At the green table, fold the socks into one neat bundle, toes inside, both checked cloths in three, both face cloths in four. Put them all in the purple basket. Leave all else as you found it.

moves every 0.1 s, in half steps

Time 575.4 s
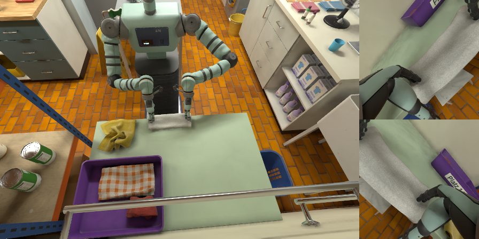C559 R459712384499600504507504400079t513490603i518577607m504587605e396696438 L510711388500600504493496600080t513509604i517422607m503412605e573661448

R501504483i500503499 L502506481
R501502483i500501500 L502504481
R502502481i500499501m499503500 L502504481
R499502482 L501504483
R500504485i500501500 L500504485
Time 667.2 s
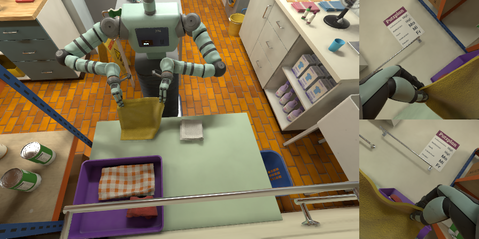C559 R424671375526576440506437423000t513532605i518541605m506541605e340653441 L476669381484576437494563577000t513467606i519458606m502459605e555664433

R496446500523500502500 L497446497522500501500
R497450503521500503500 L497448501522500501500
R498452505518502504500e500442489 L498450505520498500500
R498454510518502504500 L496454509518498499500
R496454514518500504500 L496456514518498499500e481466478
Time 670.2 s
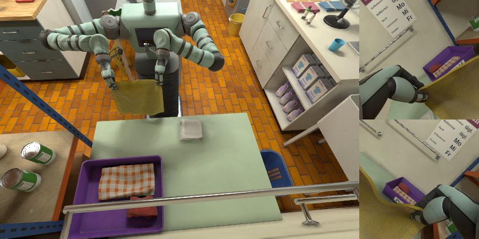C559 R422648383520593470507468405000t513532605i518541605m506541605e340624439 L473645388486594468493532595000t513467606i519458606m502459605e546643422

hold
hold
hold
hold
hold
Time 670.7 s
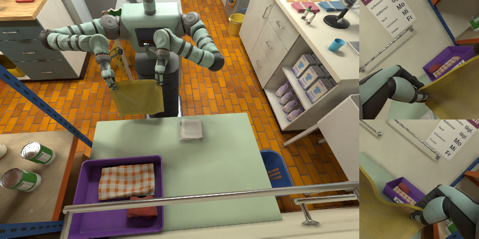C559 R422648383520593470507468405000t513532605i518541605m506541605e340624439 L473645388486594468493532595000t513467606i519458606m502459605e546643422

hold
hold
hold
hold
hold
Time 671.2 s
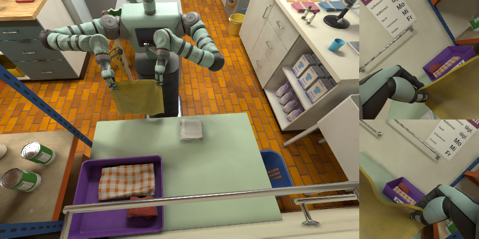C559 R422648383520593470507468405000t513532605i518541605m506541605e340624439 L473645388486594468493532595000t513467606i519458606m502459605e546643422

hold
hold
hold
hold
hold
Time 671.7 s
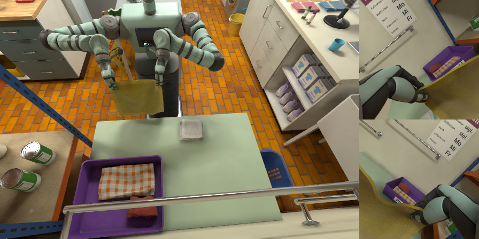C559 R422648383520593470507468405000t513532605i518541605m506541605e340624439 L473645388486594468493532595000t513467606i519458606m502459605e546643422

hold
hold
R498508514 L502506516
R496518529 L500514530
R498520530 L498516530
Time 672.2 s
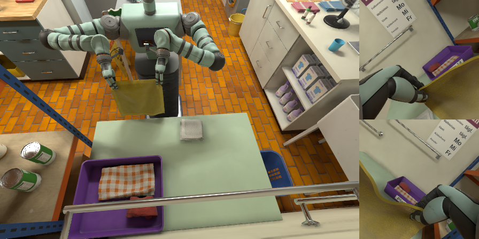C559 R421651387520593470507468406000t513532605i518541605m506541605e339625440 L473647392486593467493532595000t513467606i519458606m502459605e547642423

R499520522 L499518522
R500524509 L501522512e501520503
R501526503503500499500 L502524505
R501528503 L501526503
R499526502 L499526502
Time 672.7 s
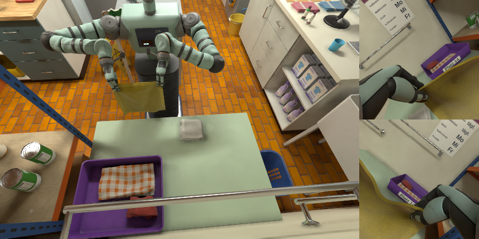C559 R421658388520593471507469405000t513532605i518541605m506541605e338628441 L473654393486594468493532595000t513467606i519458606m502459605e547647424

R499524502 L499524502
R501520503 L500522500
R502516495 L502518495502500501500
R503512484502500501500 L503512484
R502508470504500502500 L504508471502500501500
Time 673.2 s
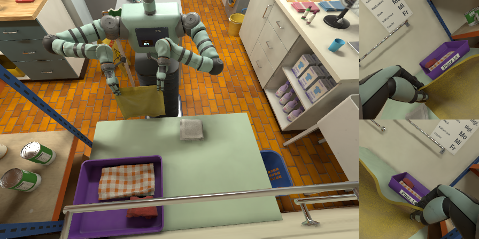C559 R422663385520594472507470405000t513532605i518541605m506541605e339632440 L473659390485594469493530595000t513467606i519458606m502459605e548652425

R503506460 L504508460504500502500
R504508456502500501500 L504508456
R503508458503500499500 L504508456503500499500
R504508460503500499500 L505508459503500499500
R504508460504500502500 L504508460504500502500
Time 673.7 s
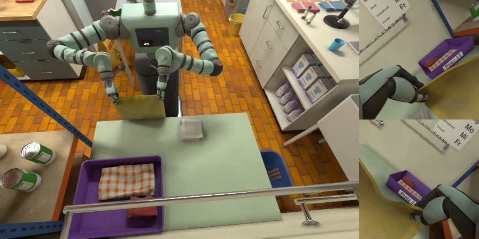C559 R422665374519595475507473404000t513532605i518541605m506541605e342635435 L474661379486595472493527596000t513467606i519458606m502459605e547655426

R504508460504500502500 L504508460504500502500
R504508460504500502500 L503508460503500499500
R503510460504502502500 L503508460503500499500
R503510460 L505510459504500500500
R505510459502500501500 L505512459
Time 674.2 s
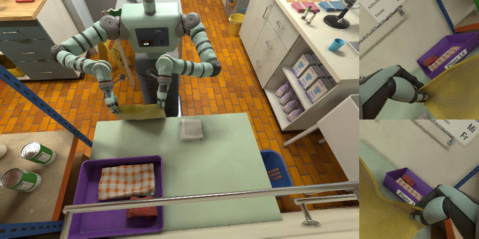C559 R423669361518596479507477403000t513532605i518541605m506541605e348638429 L475665366486596477493522597000t513467606i519458606m502459605e545655425

R505512459504500502500 L503512458502498501500
R505514459505500502500 L503514458504498500500
R503516458505500502500 L505514459507500499500
R503516458504500500500 L504516456506500501500
R503518458504502500500e529504478 L504518456504500500500
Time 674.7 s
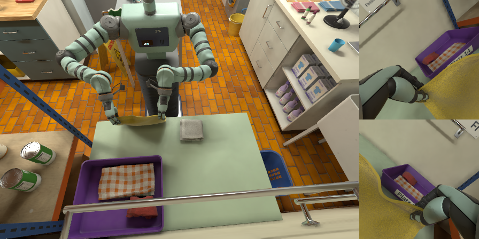C559 R424673350517597484508483402000t513532605i518541605m506541605e355641423 L476669354487597482492517598000t513467606i519458606m502459605e541654423

R503520458505502502500 L503520458504500500500
R503520458505500502500 L503520458504500500500
R504520460505500502500 L504518460504500500500
R504520467505500502500 L505518465506500501500
R503518469 L503520469
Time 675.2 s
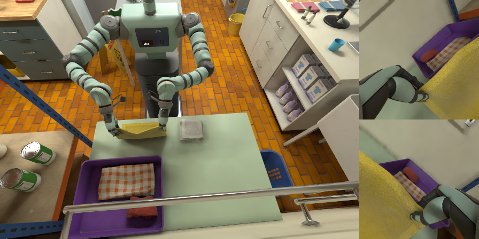C559 R425679337515599491508490401000t513532605i518541605m506541605e363643418 L477676342487599489493510599000t513467606i519458606m502459605e534653421

R504520471500500500500 L501520472
R502520475 L503520473500500500500
R502520475500502500500 L503520473
R502520475502502501500 L502520475502498501500
R502520477502500501500 L503518477
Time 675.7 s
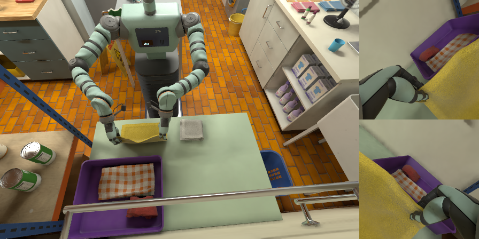C559 R426686329514599492507491401000t513532605i518541605m506541605e371646415 L478682333487599491492508599000t513467606i519458606m502459605e528652419

R503520479 L503518479500500500500
R504520482500500500500 L502520481
R501522483 L503522484500500500500
R502520486501500498500 L501520487502500501500
R501512494 L501510492
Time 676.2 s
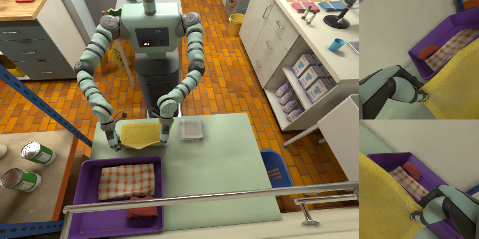C559 R426692324515599494507492401000t513532605i518541605m506541605e377649413 L478688328487599492493507599000t513467606i519458606m502459605e522652419

R500502500 L500502500
R501498503499500502500
hold
hold
hold
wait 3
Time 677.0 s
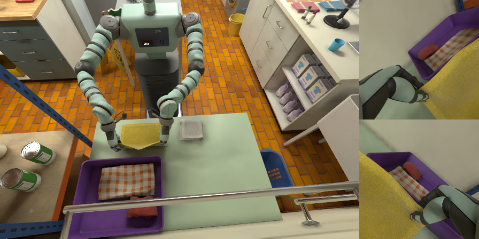C559 R426692324514599493508492401000t513532605i518541605m506541605e377649413 L478688328487599492493507599000t513467606i519458606m502459605e521652419

R499500508494500499500 L500500509494500499500
R496500514490500498500 L502502516487500499500
R495502517488500497500 L500504520487500501500
R496504520486500496500 L499506522487500501500
R495504522486500496500 L501508522487500501500
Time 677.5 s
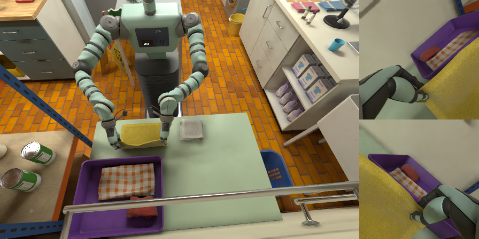C559 R425692326516598486507484402000t513532605i518541605m506541605e371651416 L478689331487598483492516598000t513467606i519458606m502459605e528657421

R497506523486500498500 L500508524487500501500
R498508523486500498500 L499510526487500501500e531520514
R498508525484498497500e471514520 L499510528484502502500e530522516
R498510530485498495500 L500512530484502502500
R497512531485500495500 L498514534484502502500
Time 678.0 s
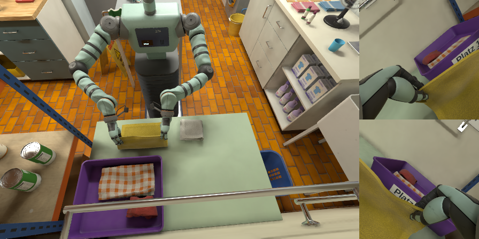C559 R424694332519594471507470405000t513532605i518541605m506541605e362656421 L478691337486594469493530595000t513467606i519458606m502459605e537665425

R497516531484500497500 L498516534484500502500
R497516531484498497500 L498518534485500500500
R497516531485498495500 L498518534483502499500
R497516531484498497500 L498516534482502501500
R497514531484500497500 L498516534486500502500i496521489
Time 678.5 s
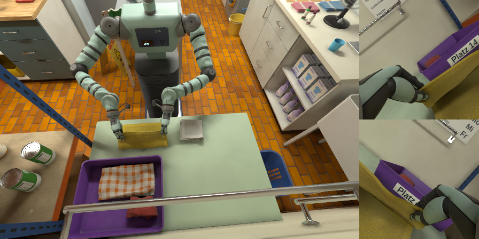C559 R424699341522587456507454412000t513532605i518541605m506541605e357666430 L477696347485587453493547588000t513467606i519458605m502459605e542674433

R497514531486500496500 L497516531488500501500
R497516531488500497500 L498516530487502499500e511520520
R498516530489500500500 L499516532489502500500e511520520
R498516530489498500500 L497514531489500500500e508524521
R499514528488498497500 L498516530489500500500e506524522
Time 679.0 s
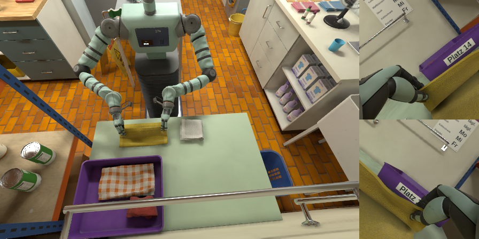C559 R423703349524581447506444417000t513532605i518541605m506541605e353675439 L477700355484581444494556583000t513467606i519458605m502459605e545681439

R498514525488500497500 L499516526489500500500e506522522
R498512523490500498500 L500514524488500501500e506518522
R499512522489500500500 L498516523489500500500
R500510520491500500500 L497516521492500499500
R499510517494500499500 L498514519494502499500
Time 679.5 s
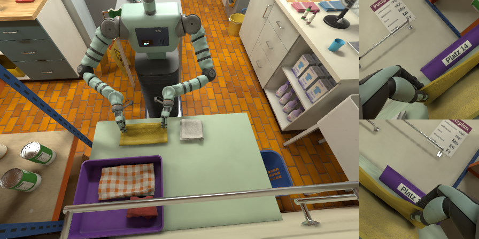C559 R422706355525575439506436423000t513532605i518541605m506541605e353682446 L476704361485576436494564577000t513467606i519458605m502459605e546687445

R500508515494500499500 L498514519493502501500
R500508515492500499500 L499514517491500500500
R499508513492500499500 L500514515492500499500
R500508511494500499500e500510511 L500514515494500499500
R500506511493500501500 L499514513494500499500
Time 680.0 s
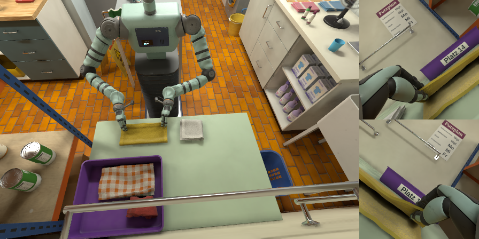C559 R422709358526571435505432427000t513532605i518541605m506541605e353686451 L476708365484571431495569573000t513467606i519458605m502459605e547691449

R499502506
hold
L501500503
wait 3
R499498506 L499498506
R500496511 L500496511
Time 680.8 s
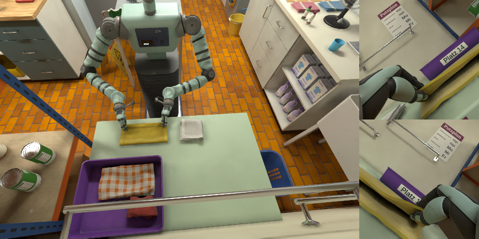C559 R422709359526570433505430429000t513532605i518541605m506541605e353687452 L476709366485570430495570571000t513467606i519458605m502459605e546692450

R500496511 L500496509
Ri498482490m498491495 L501496507
R501496503t503523490i499487494m498494496 L500496504t502475489i497515492m502506496
Rt501511496i500497498m498499498 L499496502t501487495i498507497m502502498
R500496500t500496499i501509500m499508500 L501496498t500502499i499494500m502493500
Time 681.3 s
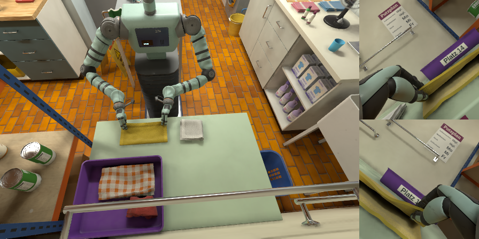C559 R422708360526570433505430429000t512532605i517542605m505542605e353687453 L476708367485570430495570571000t513467606i519457606m502458605e547692451

R499494497t501500500i501504500m499504501 L501494498t500499499i499499500m501498500
R500494496t501495500i500509500m499509501 L500494496t501504499i499493500m501492500
R500494496t501497500i500505500m499504500 L500494496t501501499i500497499m501496500
R502494496t500492500i500508500m500508500 L500494496t501507498i499491498m501490499e500492491
R502494496t500498500i500501500m500501500 L502494496t500502500i500496499m501496500e501492492
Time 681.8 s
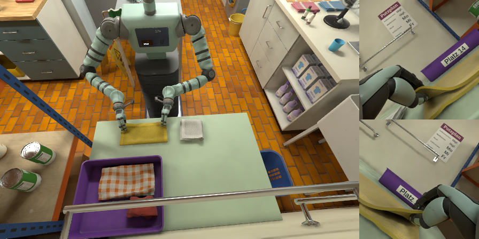C559 R422707359526570433505430429010t513528604i518551605m503551605e353686452 L476707366485570430495570571006t513469604i518451605m504451605e547691449

R501494494t500494500i500505500m500506500 L502494496t500507500i500493500m500494500e501494494
R501492494t500498500i500502500m500502500 L501494494t500505501
R502494496t500492500i500508500m500507500 L500494496t500510500i500491501m499492500
R501494498t500498500i500502500m500501500 L501494498t500504500i500498500m499498500
R500494500t500493500i500506500m500506500 L503494499t500507500i500494500m500494500
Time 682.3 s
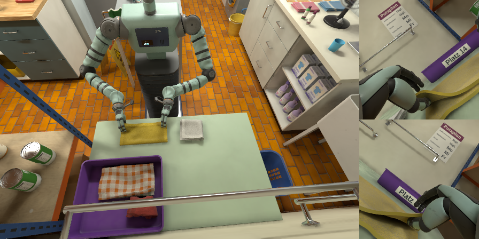C559 R422706357526570433505430429025t513520605i518559605m504558606e353685450 L476706364485570430495570571026t513480604i517441605m503441605e547690448

R500494500t500498500i500501500m500502500 L502496501t500502500i500498500m500498500
R499496506t500493500i500507500m500507500 L500496504t500507500i500493500m500493500
R501496513t500499500i500502500m500502500 L502496510t500503500i500498500m500498500
R499496522t500494500i500506500m500506500 L505496518t500507500i500493500m500493500
R498496525t500498500i500501500m500501500 L506496522t500502500i500498500m500498500
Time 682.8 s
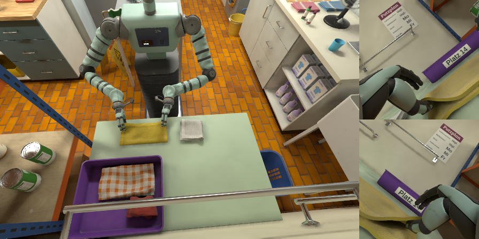C559 R422705359526570433505430429036t512515605i518564605m503564606e352685452 L477705366485570430495570571038t513486604i518435605m503435605e548690449

R499496528t500493500i500506500m500506500 L505496524t500507500i500493500m500493500
R498496530t500498500i500501500m500501500e487496514 L507496523t500502500i500498500m500498500
R499490526t500494500i500507500m500506500 L506490522t500507500i500494500m500493500
R500486524t500498500i500502500m500502500 L504484521t500502500i500499500m500499500
R498480523t500493500i500507500m500507500 L506482520t500507500i500494500m500494500
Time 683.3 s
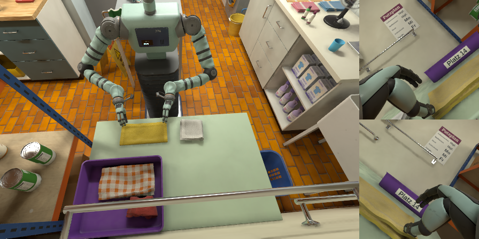C559 R422703366526570433505430429049t512509605i518570605m503570606e349685455 L478702372485570430495570571052t512493604i518428605m503428605e550691453

R498478523t500492500i500507500m500508500 L505480518t500506500i500494500m500494500e510496502
R500486515 L503484512e507496499
R500494504 L500494504e501498498
hold
hold
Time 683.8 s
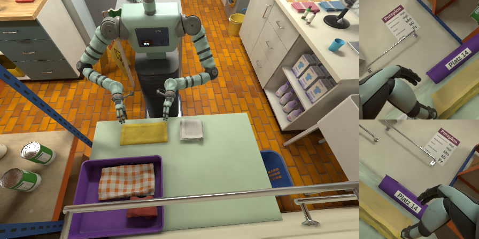C559 R421700369526570433505430429063t512501605i518577605m503578606e347684457 L479700374485570430495570571063t512498604i518423605m503422605e552691453

R509498495502488505500t500499500i500502500m500501500 L509494504506498501500t500502500i500499500m500499500
R516498489506474511500t500498500i500503500m500502500 L520488504512498499500i500498500m500498500
R516498488509470515500 L523488503514498498500
R516498488508472517500t500497500i500502500m500503500 L522488505514498498500t500502500i500498500m500498500
R518498488508472517500 L522488505514498498500
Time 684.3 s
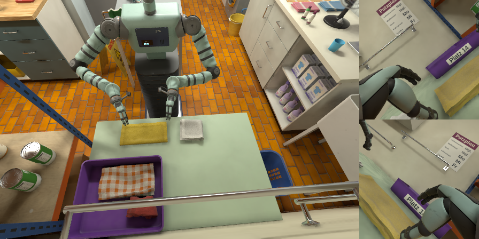C559 R425700366530576443527435429068t512499605i518580605m503580606e344673448 L483697375487577438495562578067t512501604i518421605m503420605e555689453

R516498489509470515500t501498500i500502500m500503500 L523490503514498498500t500502500i500498500
R516496489509470515500 L523490503514498498500m500499500
R518496488508472517500t500498500i500502500m500502500 L523492503514496498500t500502500i500498500m500498500
R518496488508472517500 L524492504514496498500i500499500
R517496490509472515500t500498500i500502500m500502500 L524492504514498498500i500499500m500498500e516482494
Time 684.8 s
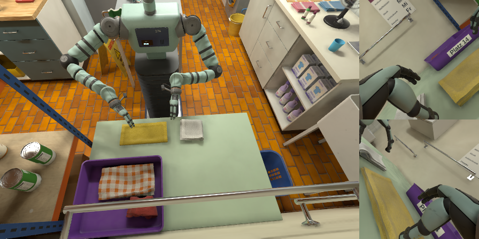C559 R430700363532585457555447436075t513496605i518583605m503583606e345656436 L490696376490585449494551586073t512503604i518418605m503418605e558686452

R517498490509472515500 L523494503514498498500
R517498490509470515500t500498500i500502500m500502500 L523494503514498498500t500501500i500499500m500498500
R519496491509470515500 L524496504514498498500i500499500m500499500
R519496491508472517500t500498500i500502500m500502500 L525496502514498498500t500502500i500498500m500498500
R519498491508474517500 L525496502516500498500m500499500
